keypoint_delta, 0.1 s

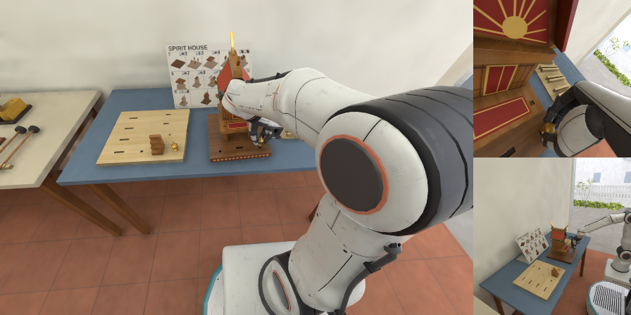R 99 558 547, -2 100 -1, 79 2 61, 16, tips 22 46 176, 34 84 178, 9 84 178, -14 61 80, -31 59 72. Base. Head -4 51. Camera 615, 0 78 63, 100 0 0

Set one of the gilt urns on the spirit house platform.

R500505500511500508487499490t502514496i499492497m500494498r500500500l501500500 B500500500
